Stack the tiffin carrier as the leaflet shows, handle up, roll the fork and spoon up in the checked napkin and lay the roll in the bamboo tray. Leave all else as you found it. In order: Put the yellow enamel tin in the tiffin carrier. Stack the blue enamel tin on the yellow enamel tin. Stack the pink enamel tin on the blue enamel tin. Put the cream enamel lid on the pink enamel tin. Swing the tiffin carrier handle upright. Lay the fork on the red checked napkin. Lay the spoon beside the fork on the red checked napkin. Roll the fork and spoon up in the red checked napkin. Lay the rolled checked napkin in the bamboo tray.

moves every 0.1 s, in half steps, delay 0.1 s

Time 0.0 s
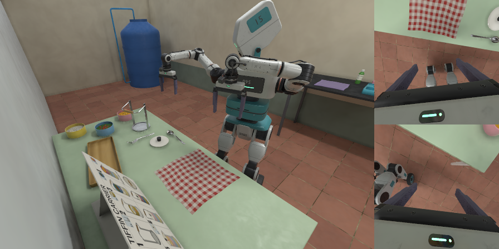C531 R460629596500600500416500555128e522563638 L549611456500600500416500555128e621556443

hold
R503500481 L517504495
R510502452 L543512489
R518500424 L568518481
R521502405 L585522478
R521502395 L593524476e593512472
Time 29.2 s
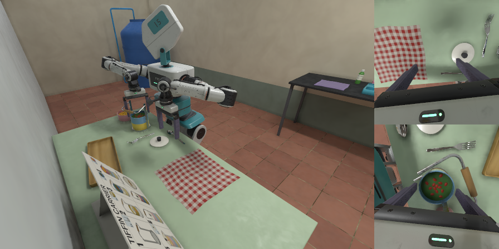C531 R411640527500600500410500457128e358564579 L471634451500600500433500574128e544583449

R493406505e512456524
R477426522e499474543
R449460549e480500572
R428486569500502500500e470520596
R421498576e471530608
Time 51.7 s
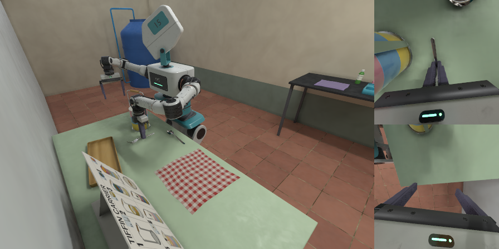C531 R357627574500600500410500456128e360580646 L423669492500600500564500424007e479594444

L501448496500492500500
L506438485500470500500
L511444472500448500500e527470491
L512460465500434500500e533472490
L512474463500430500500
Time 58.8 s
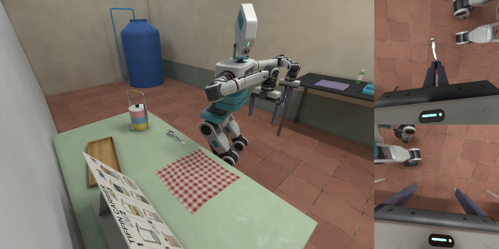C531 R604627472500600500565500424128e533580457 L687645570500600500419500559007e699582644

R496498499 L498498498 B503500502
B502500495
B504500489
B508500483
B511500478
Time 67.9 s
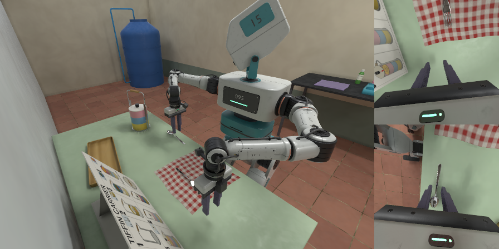C531 R479655488500600500423500437030e477587563 L516651350500600500578500562044e591584355

R494546503 L437532545
R496542501 L433534548
R500538500 L442530540
R500532500 L458522529
R500518500 L478512516498500502500
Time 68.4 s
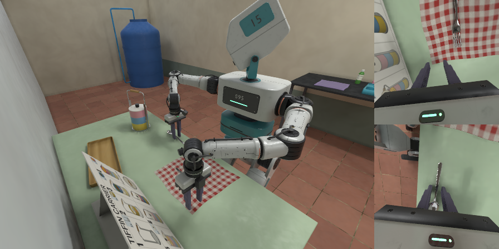C531 R478667488500600500423500437030e477589563 L500660362500600500578499562044e576589363

R500506500 L493504505
hold
R500500500500498500470
hold
hold
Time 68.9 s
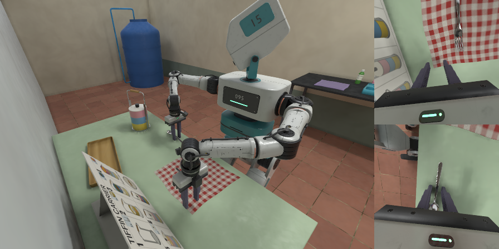C531 R478669488500600500423500436030e477590562 L498661363499600500578501562044e574590365

hold
hold
hold
hold
hold
R500494500
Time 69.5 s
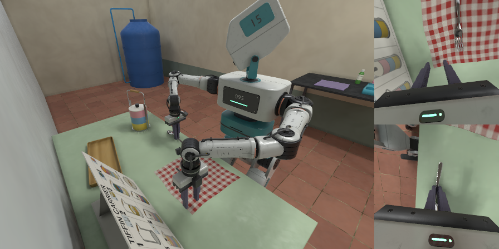C531 R478669488500600500423500436007e477590562 L498661363499600500578501562044e574590365

R502472500
R503450493
R509448468
R516460440500502500500e461478440
R523480417e451474411
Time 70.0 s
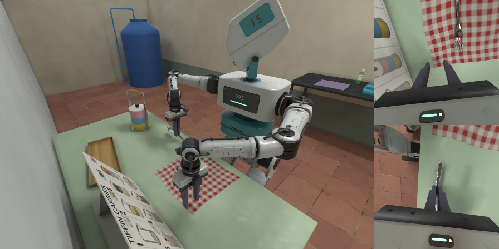C531 R480659483500600500423500436007e475588560 L498660363499600500578501562044e574590365

R529494404e452476393
R529500398e460480383
R529500398
R531500397
R531500397
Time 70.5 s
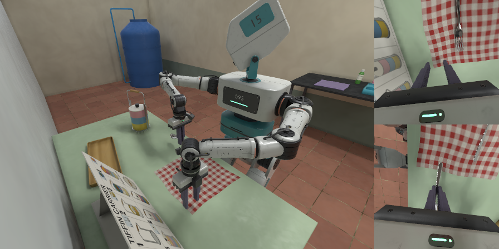C531 R487657456500600501422500437007e463582530 L498661363499600500578501562044e574590365

R529500398498502500500
R529500398
R529498396e519492395
R529500398
R529500398
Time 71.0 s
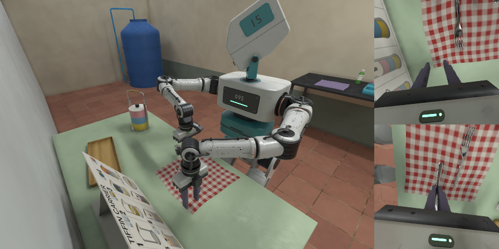C531 R496657428500600501422501438007e465581498 L498661363499600500578501562044e574590365

R528500400
R525506407498502500500
R521516421
R512532453
R503546483e510516484
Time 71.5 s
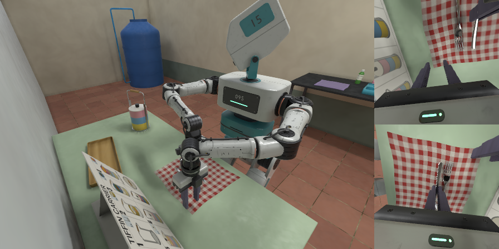C531 R503660403500600501421501438007e475584474 L498661363499600500578501562044e574590365

R497542496e500514500
R498528500498500500510
R498514502500500502507
hold
R500500500500500500500
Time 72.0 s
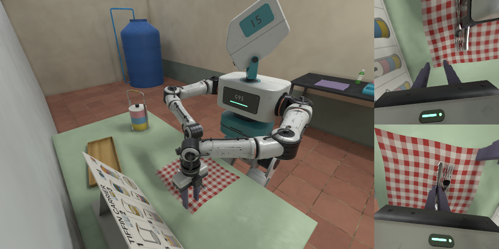C531 R503668402500600500421500438007e476588471 L498661363499600500578501562044e574590365

hold
hold
R500496500
R498474500
R492452501500500500530
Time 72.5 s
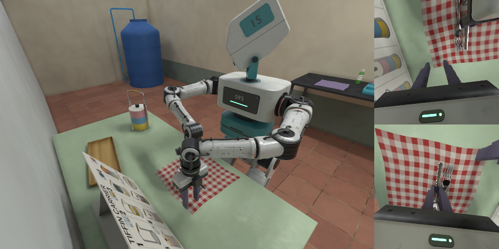C531 R503667402500600500421500438014e476588471 L498661363499600500578501562044e574590365

R469450507
R440464514
R418484518
R406502520e478498538
R402510520
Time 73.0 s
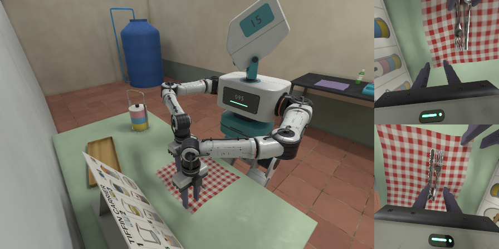C531 R488658405500600500421500438044e473584478 L498661363499600500578501562044e574590365

R404508520
R408508521
R412506519
R430506516
R453504510
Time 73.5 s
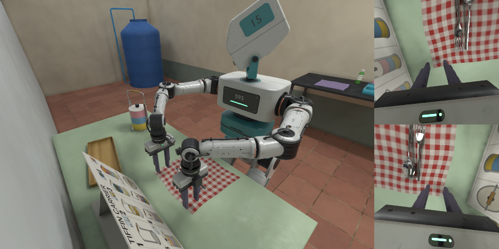C531 R463660411500600500421500438044e468586486 L498661363499600500578501562044e574590365

R474502504
hold
hold
hold
hold
R502514500 L500514500
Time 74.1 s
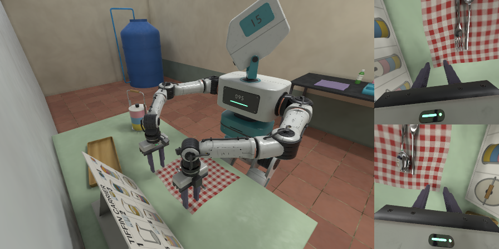C531 R458661412500600500421500438044e468587487 L498661363499600500578501562044e574590365

R504528501 L502530502500500498500
R504532501e500510500 L502532502
R502526502e500506500 L500524500
R502522500e501506496 L500522500
R500520500500498500489 L500520500502500500489
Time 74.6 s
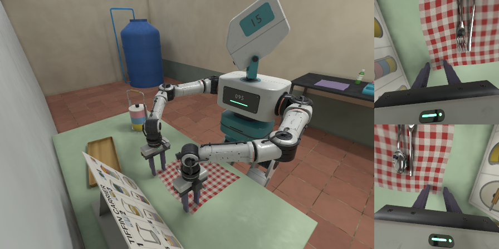C531 R459667412500600500421500438044e468589486 L499667363500600500578500562044e573593365

R500510500 L502512500
R500506502500500500478 L502504502500500500478
R503506504 L505504503
R503506506500500500490 L505504503500500500490
R505506505500500500490 L505504503500500500490
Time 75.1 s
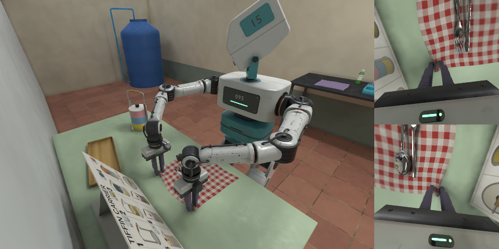C531 R460668413500600500422500438014e468589486 L499669364500600500578500562020e573594365

R505506505500500500494 L507504503500500500490
R505506507502500500494 L507504503500500500494
R505506507 L507504503500500500495
R505506505 L505504505
R505506505 L505504503
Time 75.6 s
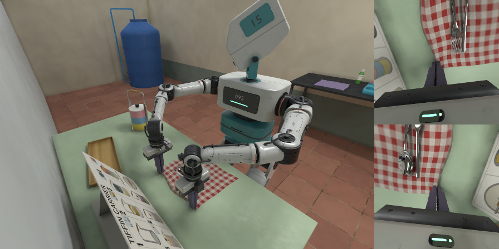C531 R461668414500600500422500438003e467589487 L501669365500600500579500562002e575594364

Le502492498
hold
hold
hold
hold
hold
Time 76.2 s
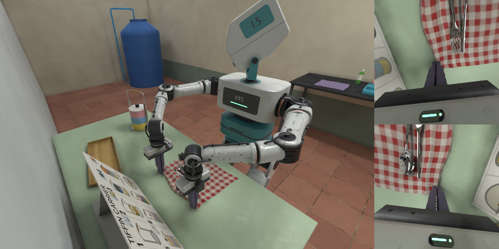C531 R461668414500600500422500438003e467590488 L501669365500600500578500562002e575593363

R505484505495500505500 L507482503495500505500
R512462512490500512500 L513460508490500512500
R517448515486500514495 L518448513489500516500
R521452519488500514500 L523454518489500516500
R528462522489500516500 L528462522488500514500
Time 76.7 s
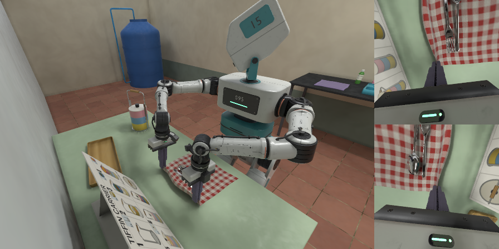C531 R464660417491599492422488438002e465586495 L504660367491599493578512561002e582589359

R533470527489500516500 L535470525488500514500
R538480530488500514500 L538480530488500514500
R540490532488500514500e497484533 L540490532487500516500e544484485
R538502532489500516500 L540502532487500516500
R538510530487500516500 L538510530487500516500
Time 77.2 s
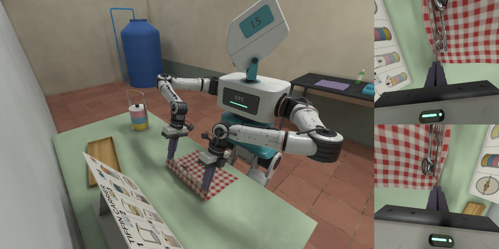C531 R474654424475595480426468441002e463580506 L514654375475595480574532559002e596584354

R535522529487500516500 L535522527488500514500
R533530527489500516500 L533530525488500514500
R528536522493502509500 L528536522491500510500
R521536517497500505518 L523536516496500503518
R510522509 L512522510
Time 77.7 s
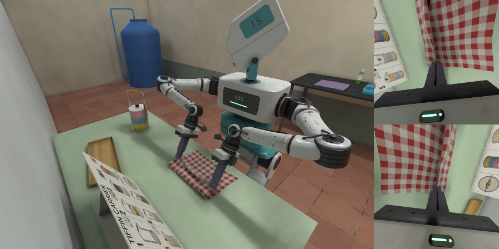C531 R483661431463588471430453446002e463584509 L523661382463588471569547555002e602588352

R503506504
hold
hold
hold
R502498502502502498500 L502498502502500500500
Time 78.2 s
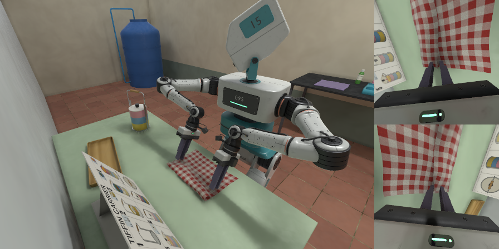C531 R484663432463588470431453445020e462585508 L524663383464589471570547555020e601589352

R514488512510502488500 L516488511510500488500
R526474522518500477500 L528474520518500477500
R521462517520500474500 L521462517520500474500
R513462508519500479524e502472502 L512462510517500479524
R523480514513500484500e504480497 L519480517513500484500
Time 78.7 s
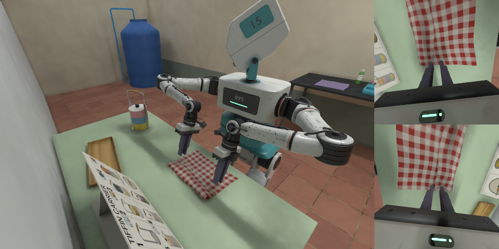C531 R488657436478596482425471441020e463581510 L528657386478596482575528560020e602585352

R539500528510500486500 L538502530510500486500
R556512543510500486500 L556514543510500486500e510500496
R567518550512500486500 L567516550512500486500e512498498
R569518551514500486500 L567516552513500484500e512504496
R565514548513500484500 L565516550511500484500
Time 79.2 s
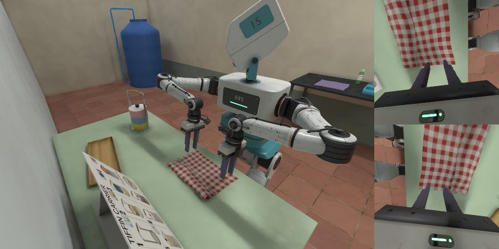C531 R502658446491599493422489439044e463580510 L542658397491599493578511562044e603584352

R553512538510500486500 L551512540510500488500
R537508528507500491500 L535508529507500491500
R519504515 L518504513
L505502503502500498500
hold
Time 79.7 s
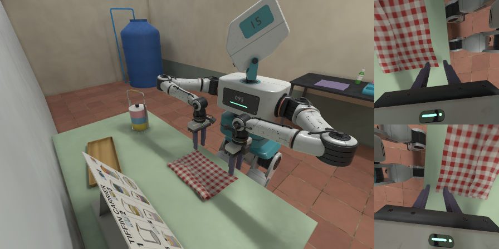C531 R512660453500600500421500438044e463582509 L552660404500600499579500562044e604586351

hold
R491516493 L491514495
R482530489 L484528490
R484530490e498510498 L485530492e490510502
R489524496 L489526496e494506499
